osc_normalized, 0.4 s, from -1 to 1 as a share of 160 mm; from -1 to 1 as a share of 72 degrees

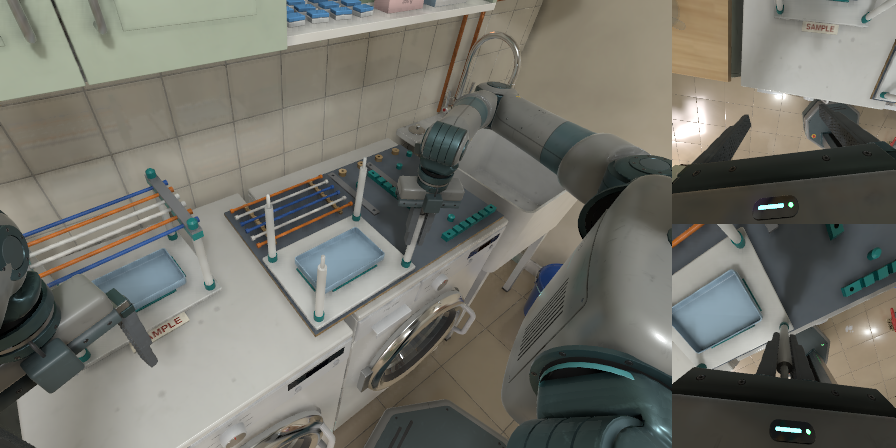R 387 -193 123, 0 0 -100, -80 -60 0, 17. L 532 435 265, 0 0 -100, 0 -100 0, 128. Base. Camera 232 421 736, 37 -61 -70, -81 -58 7

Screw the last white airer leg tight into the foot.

[0.018, 0.009, 0.000, 0.011, -0.009, 0.387, 0.50, 0.000, 0.000, 0.000, 0.000, 0.000, 0.000, -1.00, 0.000, 0.000, 0.000]
